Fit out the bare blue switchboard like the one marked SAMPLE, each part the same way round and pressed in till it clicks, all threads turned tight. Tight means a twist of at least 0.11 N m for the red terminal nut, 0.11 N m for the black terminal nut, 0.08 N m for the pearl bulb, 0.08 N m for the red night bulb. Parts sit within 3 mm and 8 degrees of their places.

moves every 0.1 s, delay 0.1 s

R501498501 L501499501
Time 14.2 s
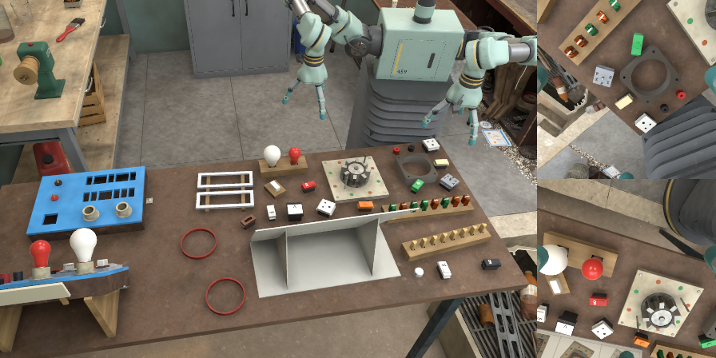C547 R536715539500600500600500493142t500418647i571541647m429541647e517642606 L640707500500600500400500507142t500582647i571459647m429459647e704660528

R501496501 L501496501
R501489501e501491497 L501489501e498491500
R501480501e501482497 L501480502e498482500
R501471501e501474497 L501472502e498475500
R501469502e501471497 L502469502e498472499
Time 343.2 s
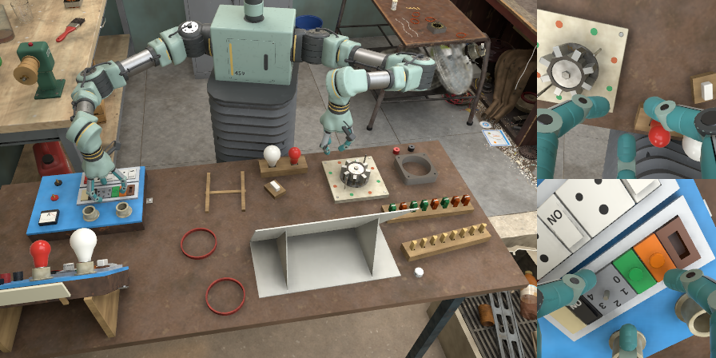C547 R376751479500600500567500426067t500461647i538524649m465523648e358698549 L552725496501600503436503423036t500526647i523487647m477487647e613678527

R543461549501436500500i498497498
R545464550501436499500i498498498
R545465550502436499500
R545464551502436499500
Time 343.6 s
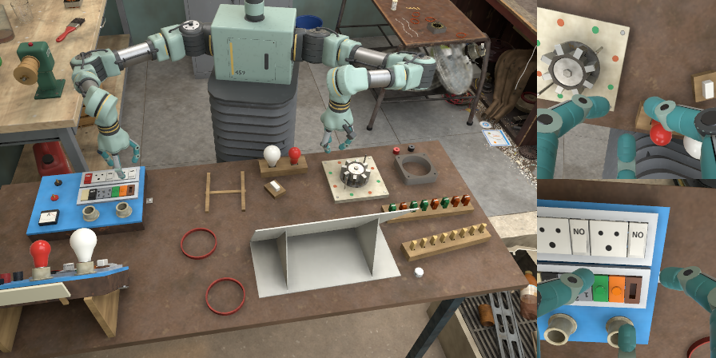C547 R389739494500600500599500485066t500459647i536520647m465521647e355691555 L552725497501600502436502423036t500526647i523487647m477487647e613678527

R544465551502437499500
R540468547501443499500
R534473539501452499500
R523481526501468499500
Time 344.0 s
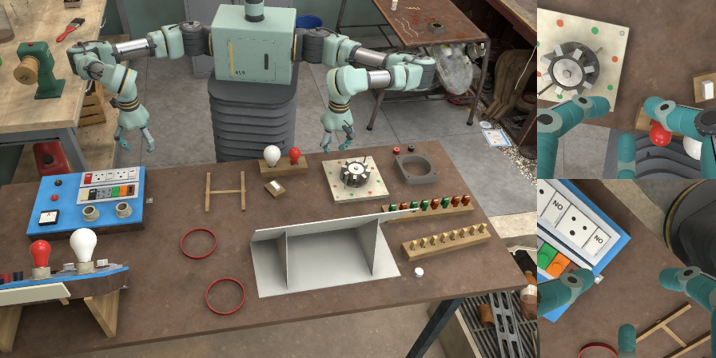C547 R402729508500600501588500548066t500459647i536520646m465521647e354684557 L552725497501600502436502424036t500526647i523487647m477487647e613678527

R513489515
hold
R502498503
hold
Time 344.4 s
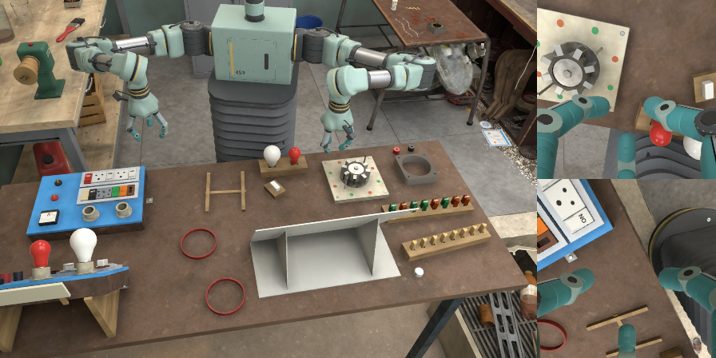C547 R406726513500600502576499566066t500459647i536520646m465521647e354682556 L552725497501600502436502424036t500526647i523487647m477487647e613678527

hold
B498502502
B491507506
B481514512
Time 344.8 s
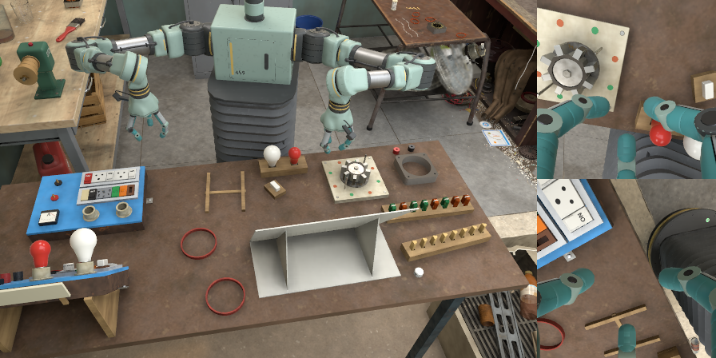C547 R407726513500600502575498566066t500459647i536520646m465521647e356682557 L552725497501600503436503423036t500526647i523487647m477487647e615678530

B471522519
B463528525
B456533530
B450536533
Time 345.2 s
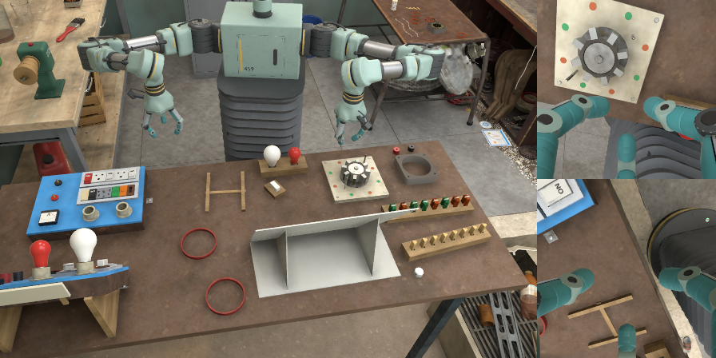C547 R424726521500600502571499570066t500459647i536520646m465521647e372682561 L570725514501600502441502420036t500526647i523487647m477487647e633678553

B447539535
B447539535
B448538535
B451536533
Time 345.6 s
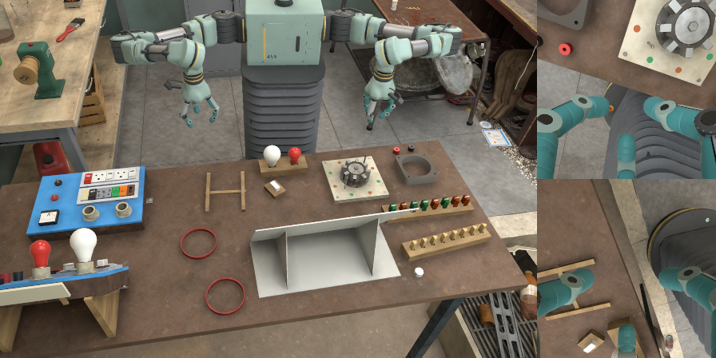C547 R451726535500600502564499577066t500459647i536520646m465521647e395682570 L597725543500600502449502414036t500526647i523487647m477487647e655678587

B456532529
B463527524
B472521519
B482514513
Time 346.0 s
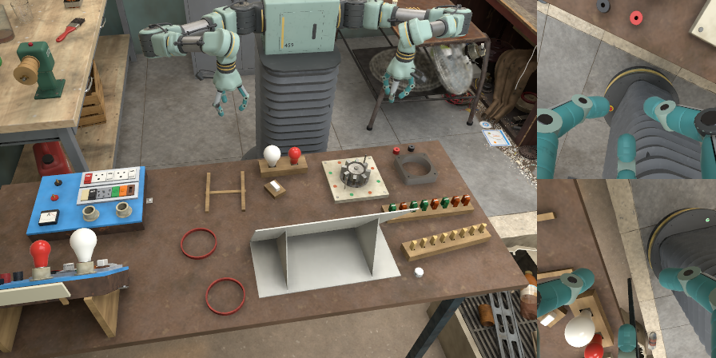C547 R472725548499600502557499582066t500459647i536520646m465521647e411682577 L616725568500600502456502410036t500526647i523487647m477487647e668678614

B492507506
B502507506
B510515512
B516528522
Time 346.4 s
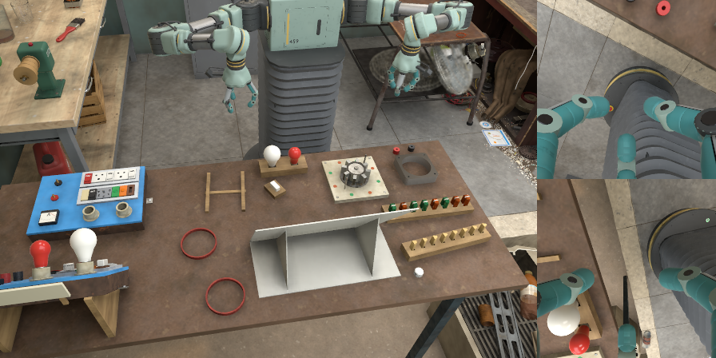C547 R476726549500600502555498583066t500459647i536520646m465521647e417683575 L621725573501600502459502409036t500526647i523487647m477487647e674678618

B521540531
B525549539
B528554543
B529555545
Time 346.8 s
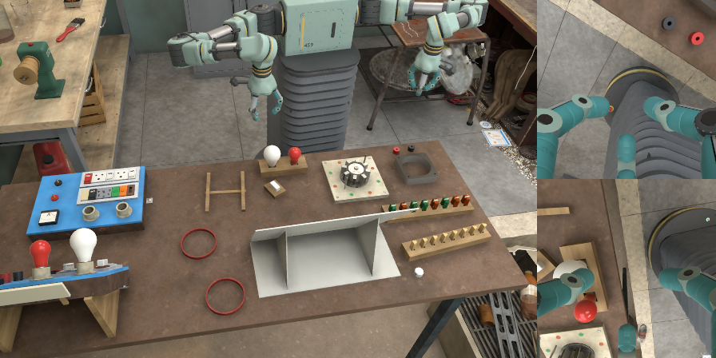C547 R507726538499600502547499589066t500459647i536520646m465521647e448682556 L649726575500600503468502405036t500526647i523487647m477487647e698678628

B528554543
B525549539
B521542534
B516531526
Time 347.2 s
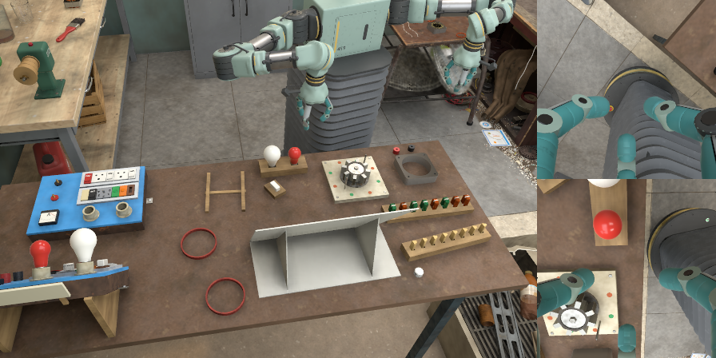C547 R544726528499600502536498593066t500459647i536520646m465521647e482682540 L680725582500600502479502402036t500526647i523487647m477487647e722678640

B511520516
hold
hold
hold
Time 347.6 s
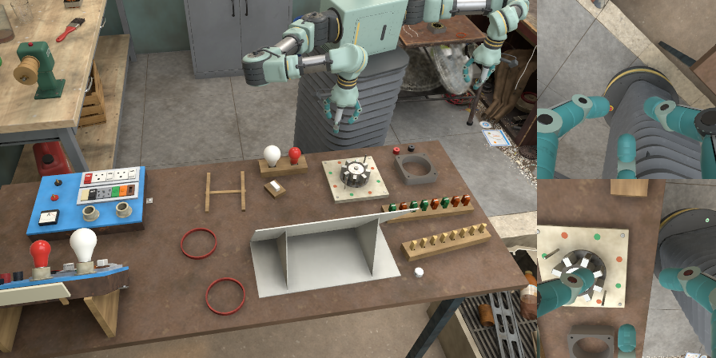C547 R559726526498600502532499595066t500459647i536520646m465521647e490682538 L693726586499600502483502401036t500526647i523487647m477487647e729678643

hold
hold
hold
hold
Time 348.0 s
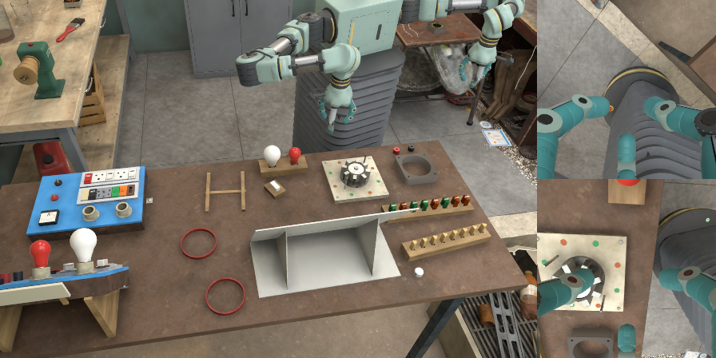C547 R557726526499600502532498595066t500459647i536520646m465521647e490682537 L691725586500600502483502401036t500526647i523487647m477487647e728678643

hold
hold
hold
hold
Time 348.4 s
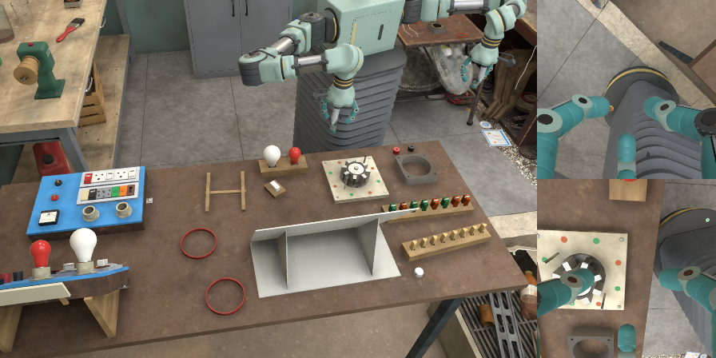C547 R557726526499600502532499595066t500459647i536520646m465521647e490682537 L691725586499600502483502401036t500526647i523487647m477487647e728678643

hold
L489505492500504500500
L476511483500509500500
L460518471499515500500
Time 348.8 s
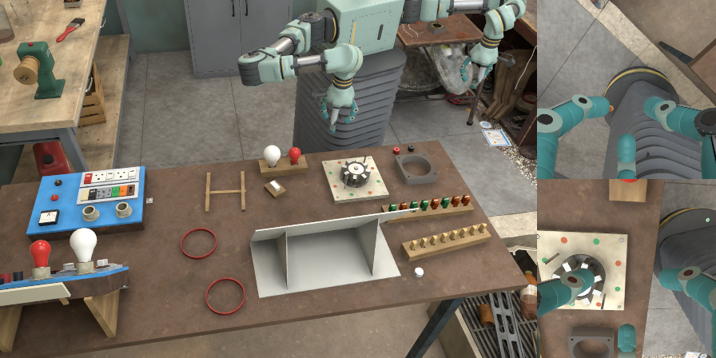C547 R557726526499600502532499595066t500459647i536520646m465521647e490682537 L690726585499600502482502402036t500526647i523487647m477487647e728678640

L449523463499519500500
L443527458499521500500
L440528456499522501500
L440529456499523501500
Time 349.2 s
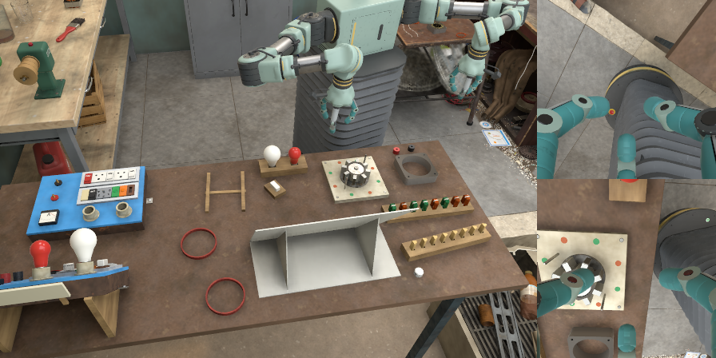C547 R557726526499600502532499595066t500459647i536520646m465521647e490682537 L675733573500600502463502407036t500526647i523487647m477487647e722681620

L439529456499523501500
L439529456498523501500
L440529456498523500500
L442531458498523500500
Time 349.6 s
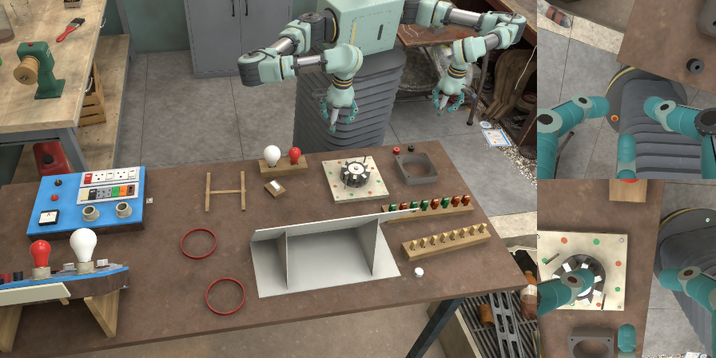C547 R557726526499600502532499595066t500459647i536520646m465521647e490682537 L656743559500600502441501419036t500526647i523487647m477487647e709686600

L447533462498522500500
L458538470499521500500
L470542479499518501500
L483541489499513501500
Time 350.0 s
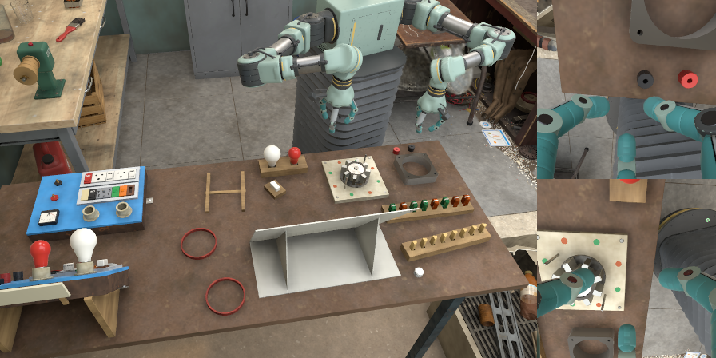C547 R557726526499600502532499595066t500459647i536520646m465521647e490682537 L640753547501600501424501435036t500526647i523487647m477487647e697692587

L492535496
L498524500
hold
hold
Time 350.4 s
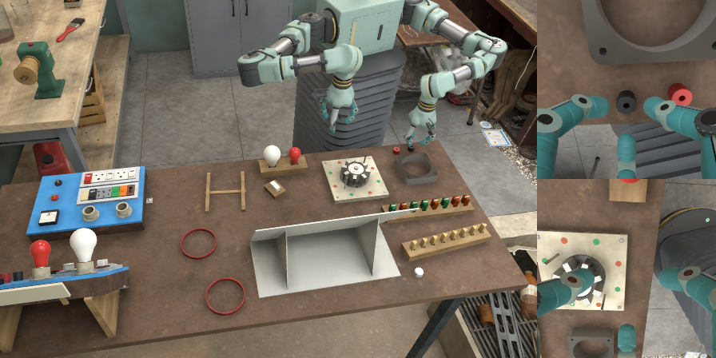C547 R557726526499600502532499595066t500459647i536520646m465521647e490682537 L637764545500600500419500442036t500526647i523487647m477487647e695698585

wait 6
L501498501
hold
hold
L501500502500493500500
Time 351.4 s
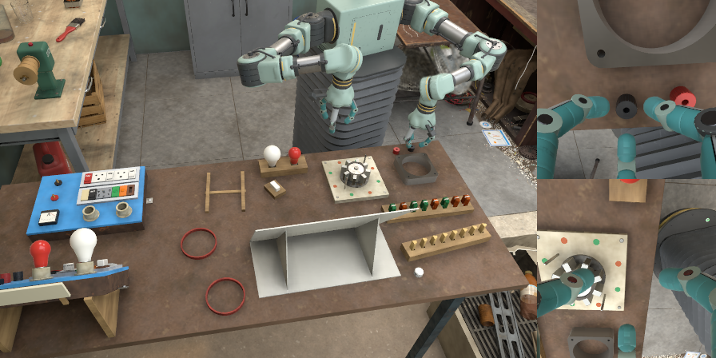C547 R557726526499600502532498595066t500459647i536520646m465521647e490682537 L637765545500600500419500442036t500526647i523487647m477487647e695698585

L501501503500486499500
L500503505500480499500
L500504505500478500500
L500509504499483500500
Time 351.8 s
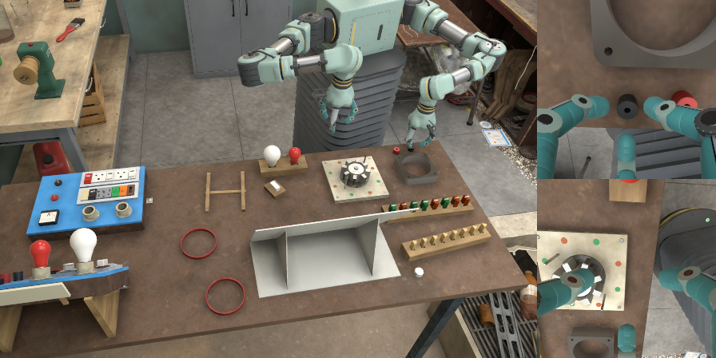C547 R557726526499600502532499595066t500459647i536520646m465521647e490682537 L637766546500600500427500431036t500526647i523487647m477487647e695699586

L500514503e499518502
L500516502
L500515502
L501510501
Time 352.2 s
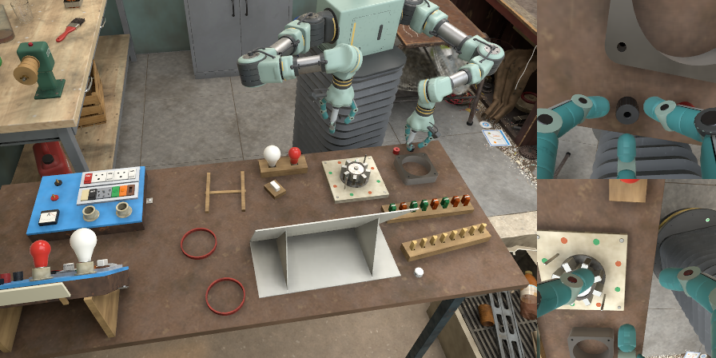C547 R557726526499600502532499595066t500459647i536520646m465521647e490682537 L637770546500600500436500423036t500526647i523487647m477487647e695704586

L501505501500500500500
hold
hold
hold
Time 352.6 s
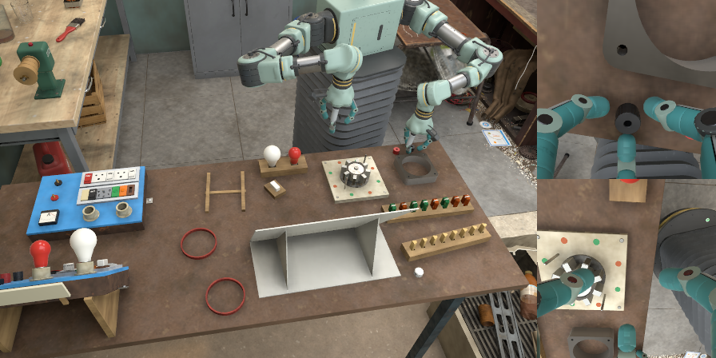C547 R557726526499600502532499595066t500459647i536520646m465521647e490682537 L638772546500600500436500423036t500526647i523487647m477487647e695705587

Rt500509500i493496500m507495500 Lt500495500i495503500m505503500
Rt500512500i490494500m511493500
Rt500512500i490494500m511493500 Lt500495500i495503500m506503500
Rt500506500i494497500m505497500 Lt500495500i495503500m506503500
Rt500504500i496498500m504498500 Lt500495500i495503500m506503500
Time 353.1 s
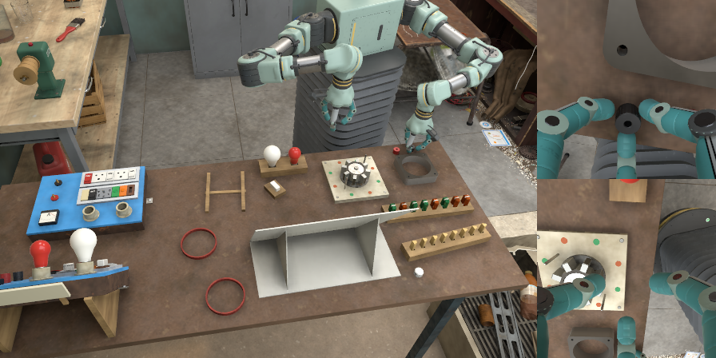C547 R557726526499600502532499595042t500472647i526515646m475514647e490682537 L638772546500600500436500423024t500520647i517490647m483490647e695705587

Rt500502499m503498499 Lt500495500i495503500m506503500
Rt500506498i494497498m508495497 Lt500499499m502501499
Rt500502499i498499499m503499499 Lt500496498i494503497m507504496
Rt500505499i494497498m506497498 Lt500491496i489506493m512507493
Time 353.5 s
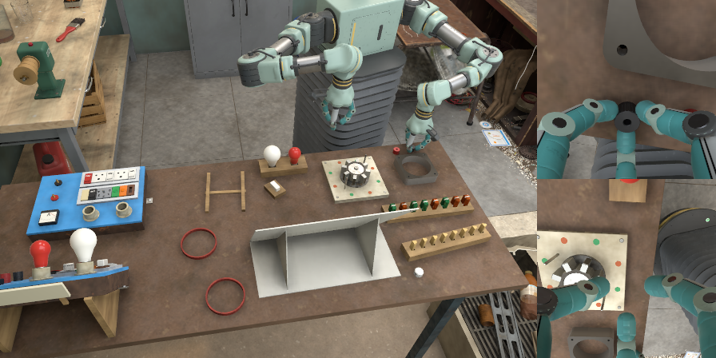C547 R557726526499600502532499595031t500476645i522512645m481511645e490682537 L638772546500600500436500423018t500518647i515492648m486492647e695705587

Rt500498501i501501501m497502501 Lt500488495i485508491m515509491
L500495501500494500500i486508492
L500487501500483500500i487508493
R508501504500495500500 L500473502500469500500
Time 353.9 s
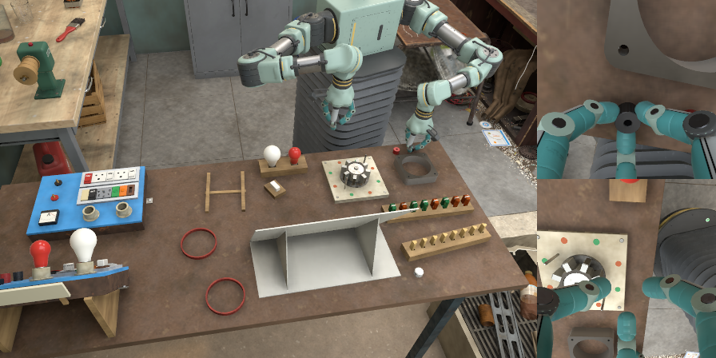C547 R557726526499600502532498595034t500475646i522513646m479513646e490682537 L638771546500600500440500420016t500517647i514492646m487492647e695705587

R521507507500487500500 L501459502500456500500
R539514511500477500500 L506449505500448500500
R555520515500467499500 L514445511500443500500
R566524518500460499500 L526447520500441500500
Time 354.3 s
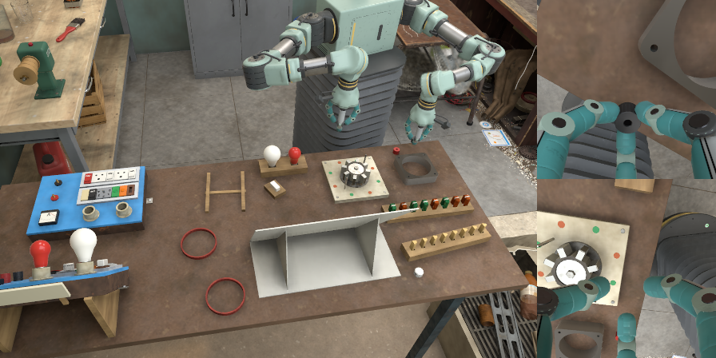C547 R566729528499600502513498599035t500474646i522513646m478513646e498683532 L639758547500600500486500401016t500517647i514492646m487492647e697700587

R572526520499456499500 L538454528500440500500
R574527521499455499500 L547461535500439500500m513509493e538496538
R575528521499454499500 L552467539500439500500
R575528521500454498500 L555471542500439500500
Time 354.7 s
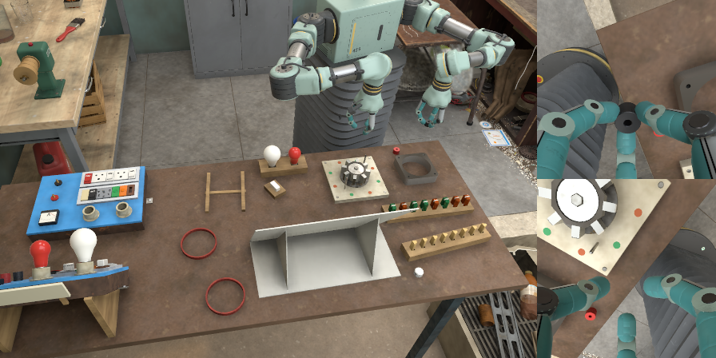C547 R588738534498600501466499594035t500474646i522513646m478513646e520686524 L652745556500600500549500413016t500517647i514492646m487492647e707697597

R574528521500454498500 L556473542500440500500
R572529520500454498500 L557474542500440500500
R569530519499454499500 L556474542501440500500
R559535516499456499500 L556473543501440500500e529489559
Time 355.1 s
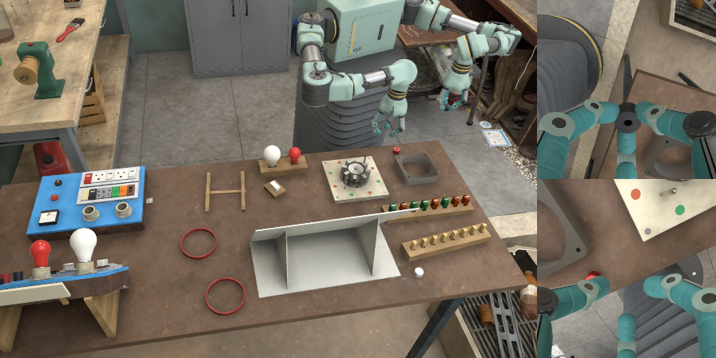C547 R611747539499600501425499567035t500474646i522513646m478513646e543689522 L669737568500600499591500460016t500517647i514492646m487492647e719697614

R544541513499460499500 L555473543501440500500e527487563
R528543509499469499500 L552474540501443500500
R514539505500480499500 L545477535501450500500
R505529502500490499500 L533483526501462500500e511488540
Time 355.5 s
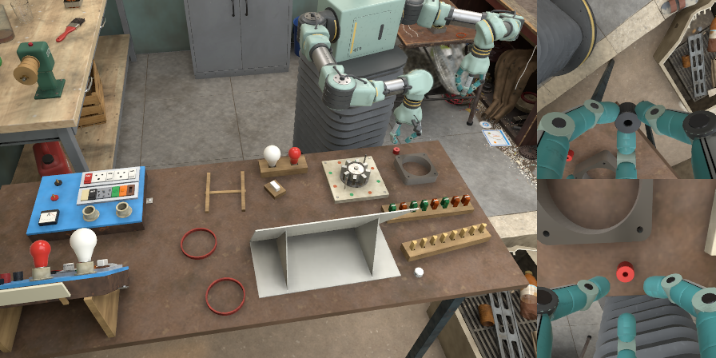C547 R623760542499600500406499535035t500474646i522513646m478513646e556695524 L686729581499600500598501520016t500517647i514492646m487492647e727693633

R500518501 L519489516500477499500
Lt500488494i488509493
L502497503500496499500
hold
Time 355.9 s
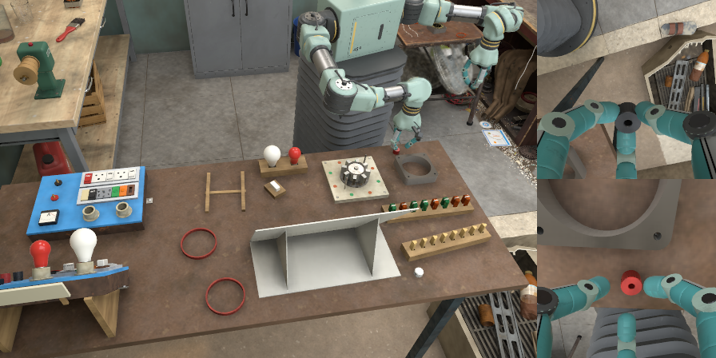C547 R624765542500600500405500532035t500474646i522513646m478513646e556698524 L692727585500600500592500539016t500517646i514492646m487492647e728691640

hold
Lt500489495m512510493
hold
hold
R497498500 L497498500
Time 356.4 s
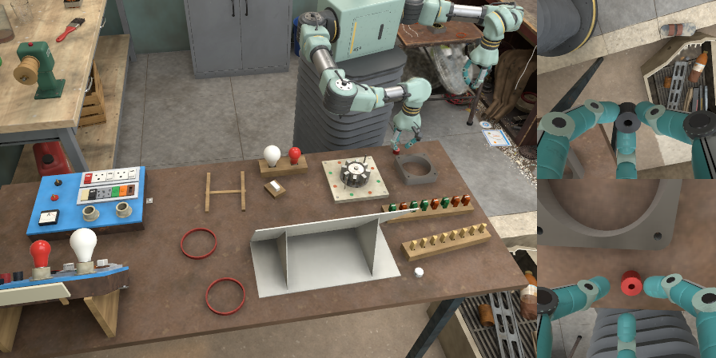C547 R624765543500600500405500532035t500474646i522513646m478513646e556698524 L692727585500600500592500539016t500517646i514492646m487492647e728690640

R497498499
L497498500
hold
hold
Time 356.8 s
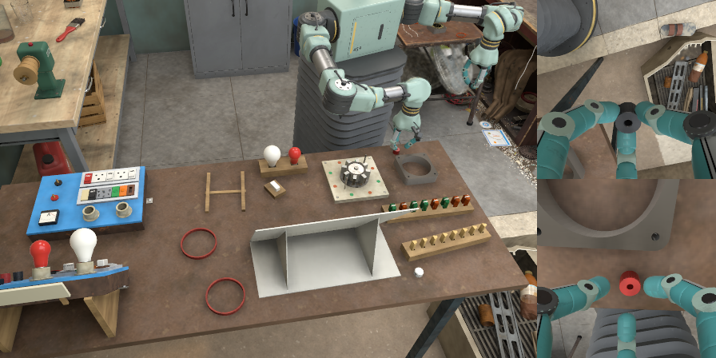C547 R623765542500600500405500532035t500474646i522513646m478513646e556698524 L691727584500600500592500539016t500517646i514492646m487492647e728690639

R499499501
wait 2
R497501501
R496504502
R495510502
R496516502
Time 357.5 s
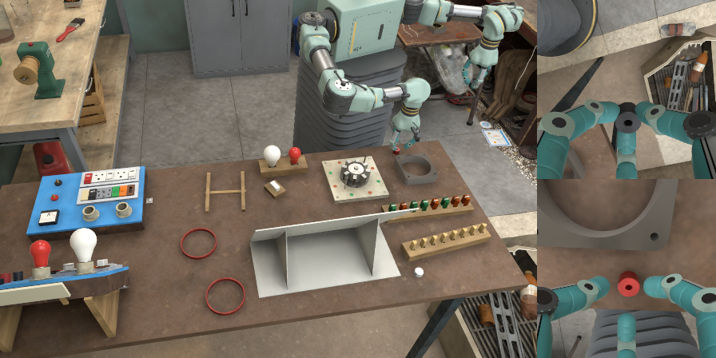C547 R623766542500600500405500532035t500474646i522513646m478513646e555698524 L691727584500600500592500539016t500517646i514492646m487492647e728690639

R497518501
R498517500
R499511500
hold
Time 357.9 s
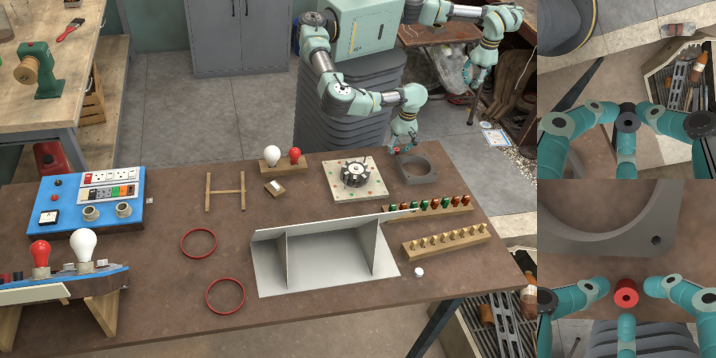C547 R622771543500600500405500532035t500474646i522513646m478513646e555702524 L691727584500600500592500539016t500517646i514492646m487492647e728690639

hold
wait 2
Rt500504500i497498500m503498500
hold
Rt500504500i496498500
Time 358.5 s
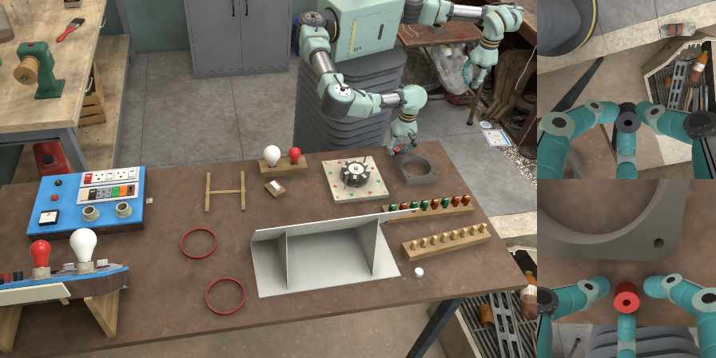C547 R622772543500600500405500532033t500476646i521513646m479512646e555702525 L691727584500600500592500539016t500517646i514492646m487492647e728690639

Rt500504500i496498500m503498500
Rt500504500i496498500m503498500
Rt500504500i496498500m503498500
Rt500504500i496497500m503498500
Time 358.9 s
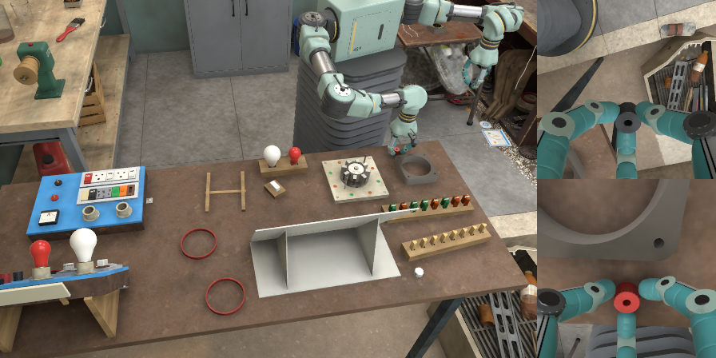C547 R622772543500600500405500532023t500481646i517510646m483510646e555702525 L691727584500600500592500539016t500517646i514492646m487492647e728690639

Rt500504500i496497500m503498500
Rt500499500i501500500m504498500 Lt500488494i489509493
Rt500503499i496497498m503498499
Rt500507497i491494495m508495496
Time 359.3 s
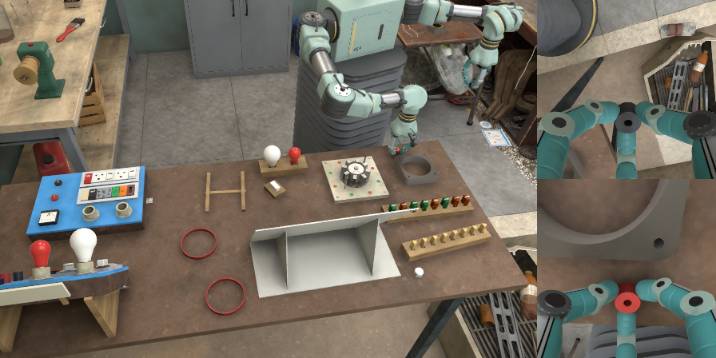C547 R622772543500600500405500532020t500482647i516509647m485509647e555702525 L691727585500600500592500539016t500518646i514493646m487493647e728690639

Rt500509496i489494494m508495495
R499496501500497499500t500507497i490495495
R499487501500490499500m508496496
R498474501500480500500
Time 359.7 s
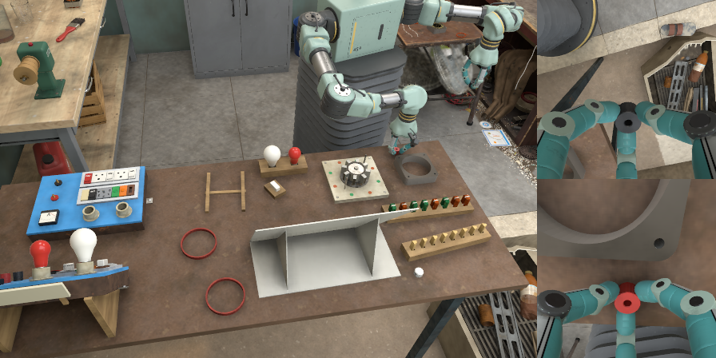C547 R622771543500600500404500529017t500484646i515509646m485508646e555702524 L691727584500600500592500539016t500518646i514493646m487493647e728690639

R497457500500471500500
R490446499500464500500
R477441495500460500500
R461443491500458500500
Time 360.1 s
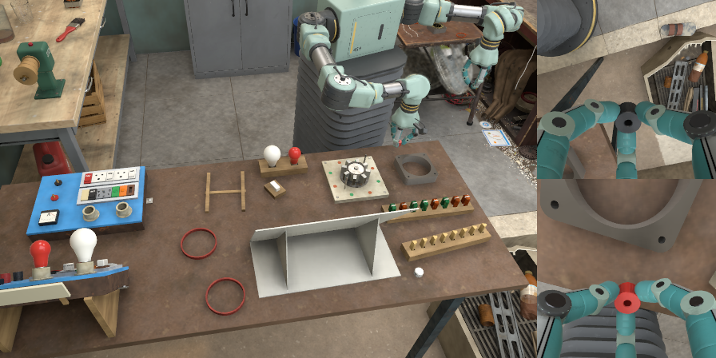C547 R620757542500600500400500496017t500484646i515509646m485508646e553689523 L691727584500600500592500539016t500518646i514493646m487493647e728690639

R445451487500458500500t500508496i489493494m510496495e442460498
R433458484500458500500t500509495i488492493m511495494
R425465482500457500500t500510495i487492493m512494494
R422468481500457500500 Lm511510492
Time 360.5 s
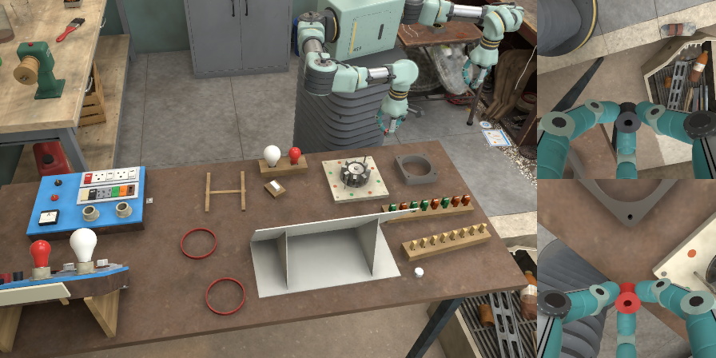C547 R602743537501600499412500452017t500485646i515509646m486508646e533677523 L691727584500600500592500539016t500518646i514493646m487493647e728690639

R421469481500457501500t500509496
R421469481500457501500
R421470482500457501500
R424471483500459501500
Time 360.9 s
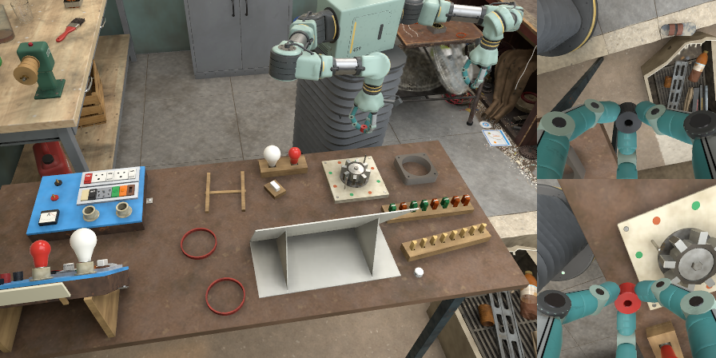C547 R578734531501600500442500418017t500485646i515509646m486508646e507670531 L691727584500600500592500539016t500518646i514493646m487493646e728690639

R433474485500463500500
R447479488500471500500
R467487493500481500500
R483493497
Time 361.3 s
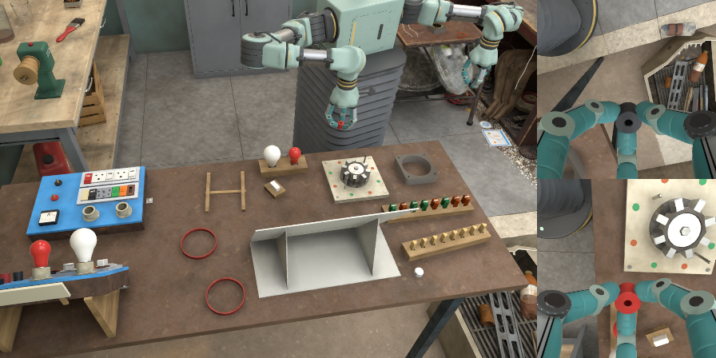C547 R559728527502600500472500404017t500485646i515509646m486508646e490668540 L691727584500600500592500539016t500518646i514493646m487493646e728690639

R494497499
R498498500500499501500
hold
L499499501
